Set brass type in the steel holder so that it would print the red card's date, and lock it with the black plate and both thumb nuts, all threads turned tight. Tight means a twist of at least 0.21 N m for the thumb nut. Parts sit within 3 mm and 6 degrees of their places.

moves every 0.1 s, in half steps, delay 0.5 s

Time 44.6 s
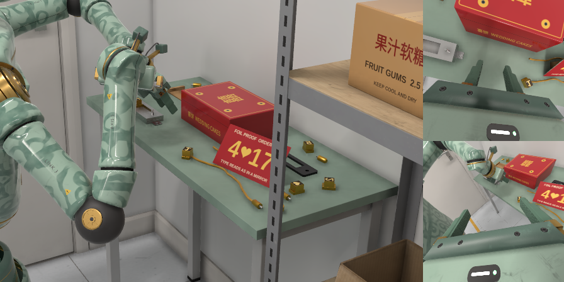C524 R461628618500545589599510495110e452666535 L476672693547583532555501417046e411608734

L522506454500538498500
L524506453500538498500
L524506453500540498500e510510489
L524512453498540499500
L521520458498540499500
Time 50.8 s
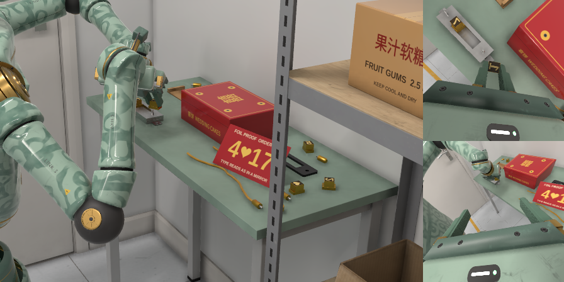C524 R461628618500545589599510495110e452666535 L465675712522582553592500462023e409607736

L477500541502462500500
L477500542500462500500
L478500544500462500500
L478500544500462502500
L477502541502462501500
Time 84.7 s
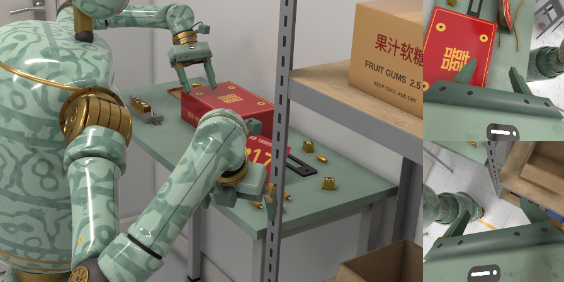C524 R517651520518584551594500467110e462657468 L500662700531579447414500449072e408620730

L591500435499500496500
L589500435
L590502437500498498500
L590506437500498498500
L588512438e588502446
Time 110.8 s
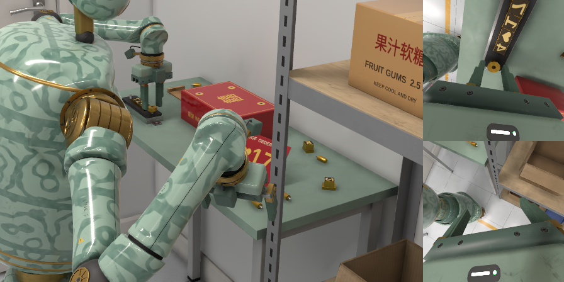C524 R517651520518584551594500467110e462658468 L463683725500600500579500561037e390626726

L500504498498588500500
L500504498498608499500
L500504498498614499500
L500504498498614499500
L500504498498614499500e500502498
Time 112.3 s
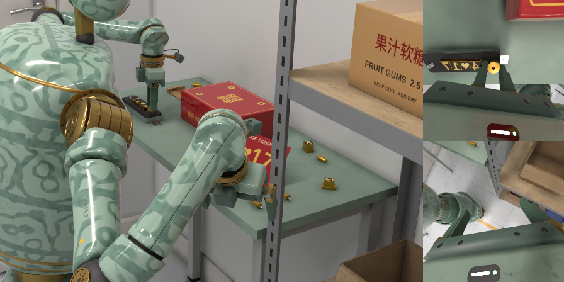C524 R517651520518584551594500467110e462658468 L463684725500600501528501404025e391624726

L498502500496614499500
L500502500498614499500
L500502500498614499500e500502502
L500502500498614499500
L498502500498614499500
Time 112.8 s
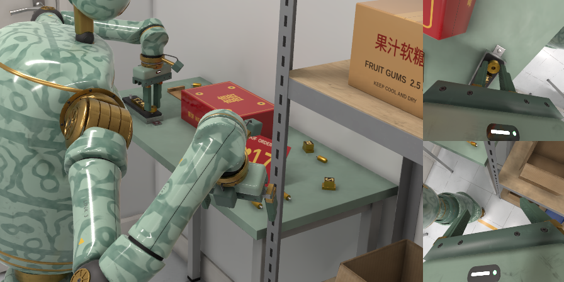C524 R517652520518584551594500467110e462658468 L464684725500600501425501434025e391624726

L498502500498606499500
L498502500500568498500
L500502500500526500500
hold
hold
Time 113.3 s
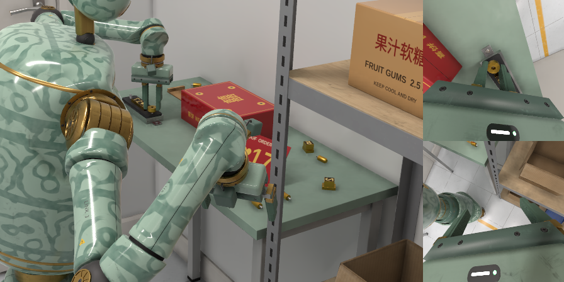C524 R517651520518584551594500467110e463658468 L463685725500600500405500530025e391624726

L498502500500492500512
L498502500500478500500
L498500500500442500500
L500496500500406502500
L500496498502390501500
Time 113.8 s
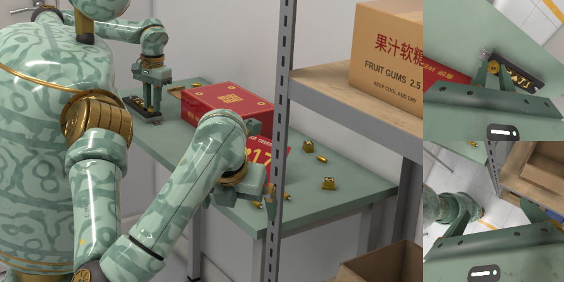C524 R517651520518584551594500467110e463658468 L463685725500600500424500565025e391623726

L500496500502388501500
L500496500502386500500
L500496500502386500500
L500498498500384502500e498506500
L500498498500384502500
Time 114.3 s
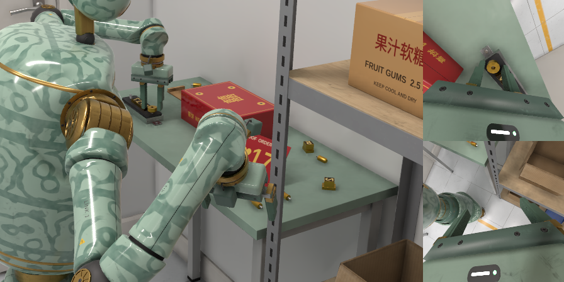C524 R517651520518584551594500467110e463658468 L463684725500600500402500520037e391623726

L500498500502388501500
L498498500502386501500
L498500500502384501500
L500500500502386501500
Re500500502 L500500500502388501500e500508500
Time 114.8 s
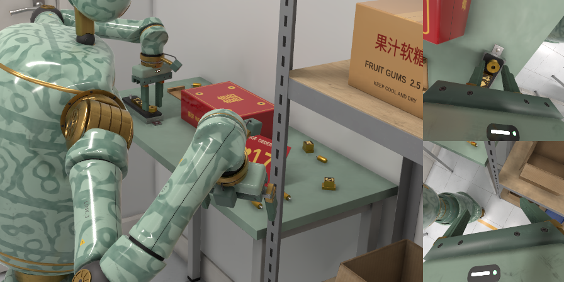C524 R516652520518584551594500467110e463658468 L463684724500600500433499425037e391623726

L500498498502388500500
L500498500502386500500
L498500500500386502500
L500500500500384502500
L500500500502384501500
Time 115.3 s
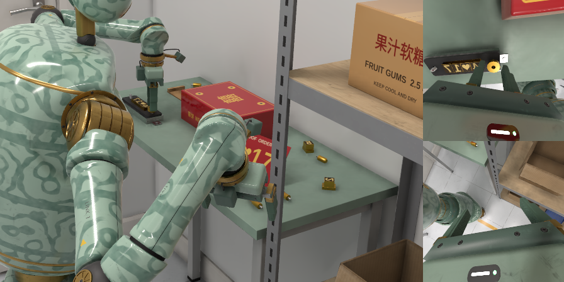C524 R517651520518584551594500467110e463658468 L463684725500600500521500402037e391623726

L500498500502386501500
Re498500500 L500498498500386502500e500508500
L500502498500386502500
L500502500502386501500
L498504500502386501500
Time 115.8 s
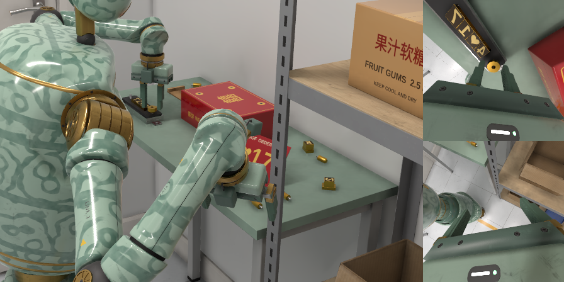C524 R517651520518584551594500467110e463659468 L463684725500600500598500479037e390624726

L500502500502388501500
L500502500500386502500
L500502500500394502500
L500502498500432500500
hold
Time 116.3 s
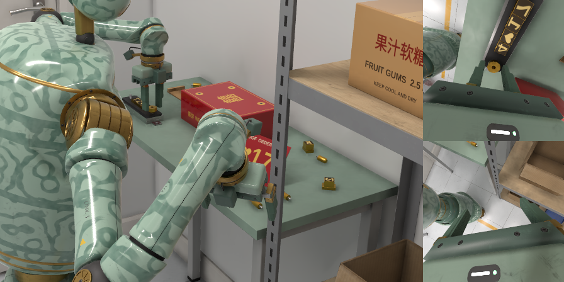C524 R517651520518584551594500467110e463658468 L463684725500600500568500574037e390625726

L498500500500496500500
L498498500500500500463
hold
hold
L500500500
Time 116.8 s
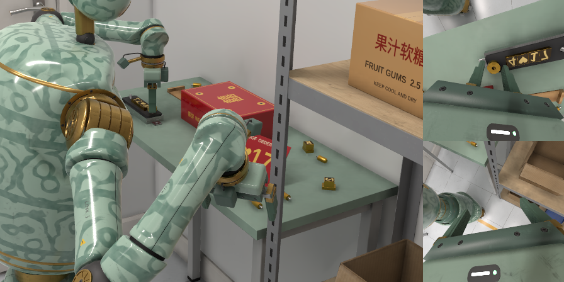C524 R517651520518584551594500467110e463658468 L464685724500600500492500600037e391625726

hold
hold
L500500498500508500500
L500500498500544500500e500504500
L500500498500584498500
L500500498498604499500
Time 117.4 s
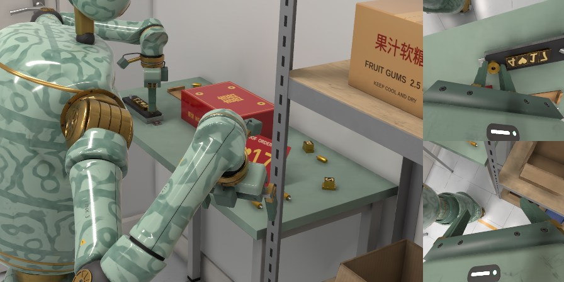C524 R517651520518584551594500467110e463658468 L463685725500600500492500600025e390625726

L500500498498608499500
L500500498498610499500
Re500500502 L500500498498608499500e500504500
Re496496499 L500500498498608499500
L500500498498608499500
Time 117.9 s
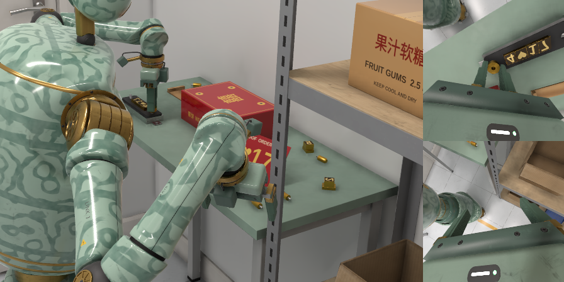C524 R517652520518584551594500467110e463659468 L463685725500600500522500597025e390625726

L500500498498608499500
L500500498498608499500
L500500498498606499500
L500500498498608499500
L500500498498608499500
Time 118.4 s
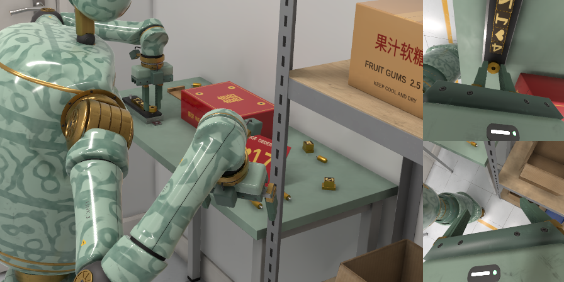C524 R517651520518584551594500467110e463658468 L463685725500600501593500536025e390625726

L500500498498608499500e499502502
L498500499496608499500
L498500499496608499500
L498500499496606499500
L498500499498606499500
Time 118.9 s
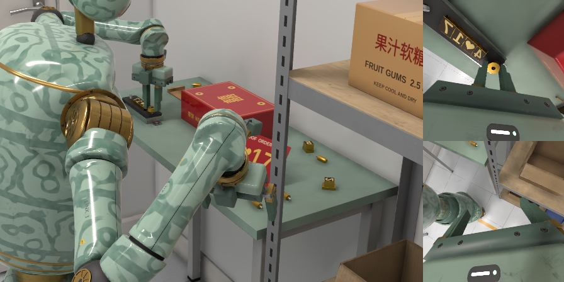C524 R517651520518584551594500467110e463658468 L464685725500600501587500451025e391624726

L498500500498608499500e498502500
L498500500496608499500
L498500500496608499500
L498500500498606500500
L498500500498608500500
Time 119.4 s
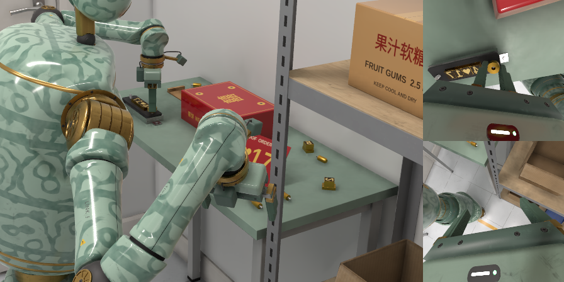C524 R517651520518584551594500467110e463658468 L464685725500600501497501400025e391623726

L498500500498608500500
L498500500498606499500e500504502
L498500500498608499500
L498500500498608499500
L498500500500600500500
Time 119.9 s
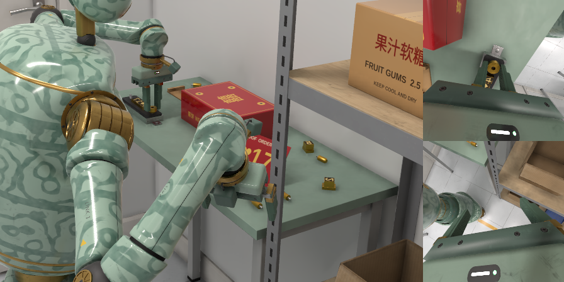C524 R517651520518584551594500467110e463658468 L464685725500600500415500447025e391623726

L500500500500562500500
L500500500500524500500
hold
hold
L498500500500492500512
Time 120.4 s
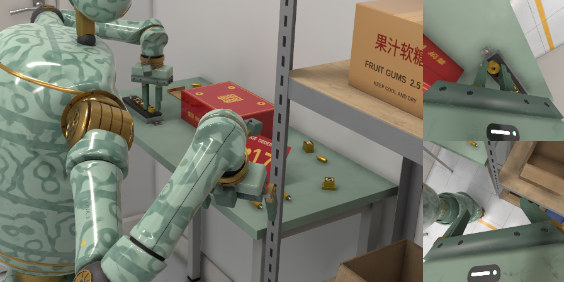C524 R517651520518584551594500467110e463658468 L463685724500600500409500541025e391623726

L498498500500476500500
L500498500500442500500
L500496500502408500500
Re500500502 L500496500502390501500e498508500
L500496500502386501500
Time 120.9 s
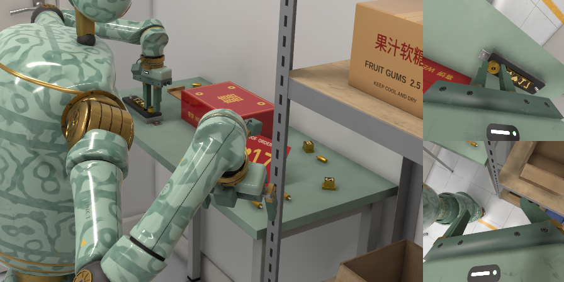C524 R517651520518584551594500467110e463658468 L463685724500600500424500565025e391623726

L500494500502386500500
L500496498500386500500
L500496498500386500500
L500498500500386502500
L498500500502386501500
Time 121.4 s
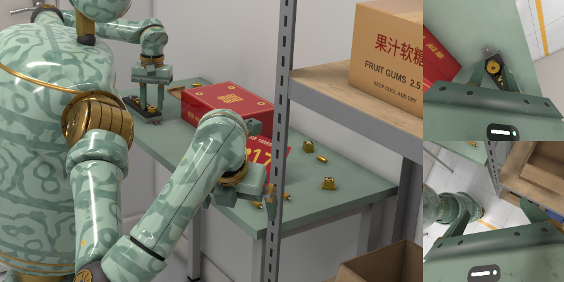C524 R517651520518584551594500467110e463659468 L463685725500600500402500520037e391623726

L500500500502386501500
Re498500500 L500498500502384501500e500508500
L500498500502386501500
L500500500502388501500
L498500499500386502500
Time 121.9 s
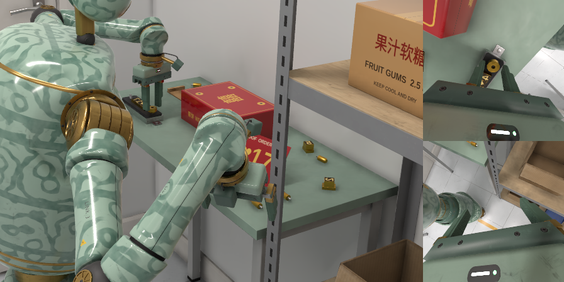C524 R517651520518584551594500467110e463659468 L463684725500600500441500419037e391623726

L500498498502386500500
L500498500502386501500
L500500500502386501500
L500500500500386502500e500506502
Re498496499 L498500500500386502500
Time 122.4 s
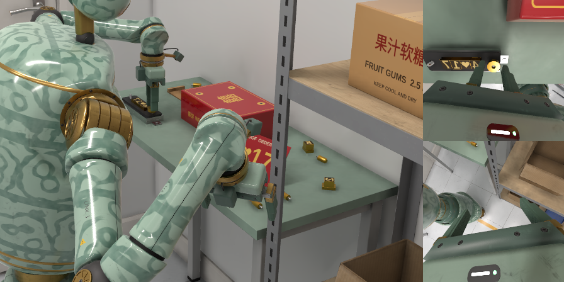C524 R517651520518584551594500467110e463658468 L463684725500600500540500409037e391624726

L498500500502386501500e499504502
L500500500502386501500
L500502498500386502500
L500502500502386501500
L498502500502386501500
